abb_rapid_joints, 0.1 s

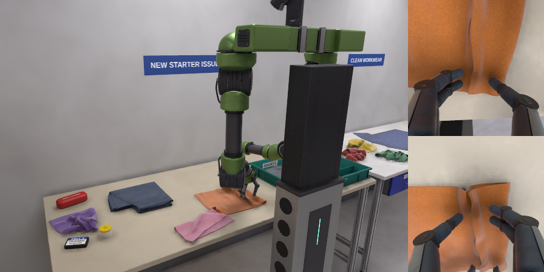R joints -12 9 76 34 -79 97, 504 -81 46, 0 -11 -99, 1 -99 11, 46, tips 0 -32 145, 12 31 147, -12 32 147. L joints -40 -6 91 40 -58 116, 336 -89 47, 0 -10 -99, 0 -99 10, 45, tips 0 31 145, 12 -31 147, -12 -31 146. Torso joints 788. Base. Camera -802 878 815, 83 -49 -28, -51 -86 0
T_ROB_R: MoveAbsJ [-12.5,9.1,75.5,33.7,-78.9,97.1], vmax, fine, tool0;
T_ROB_R: g_MoveTo 46.3;
T_ROB_R: Set_thumb [0.0,-31.9,145.3];
T_ROB_R: Set_index [11.5,31.5,146.6];
T_ROB_R: Set_middle [-11.5,31.5,146.5];
T_ROB_L: MoveAbsJ [-40.3,-6.2,90.6,40.4,-58.0,116.3], vmax, fine, tool0;
T_ROB_L: g_MoveTo 44.7;
T_ROB_L: Set_thumb [0.0,31.1,145.1];
T_ROB_L: Set_index [11.5,-30.5,146.5];
T_ROB_L: Set_middle [-11.5,-30.8,146.5];
Set_torso [788.0];
Set_base [0.0,0.0,0.0];

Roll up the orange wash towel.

T_ROB_R: MoveAbsJ [-15.0,10.1,73.0,31.2,-76.4,98.9], vmax, fine, tool0;
T_ROB_R: g_MoveTo 23.2;
T_ROB_R: Set_thumb [0.0,-19.9,145.3];
T_ROB_R: Set_index [11.5,20.3,146.5];
T_ROB_R: Set_middle [-11.5,20.4,146.5];
T_ROB_L: MoveAbsJ [-37.7,-7.5,89.2,45.8,-56.5,110.1], vmax, fine, tool0;
T_ROB_L: g_MoveTo 22.7;
T_ROB_L: Set_thumb [0.0,20.8,144.9];
T_ROB_L: Set_index [11.5,-18.5,146.5];
T_ROB_L: Set_middle [-11.5,-18.8,146.5];
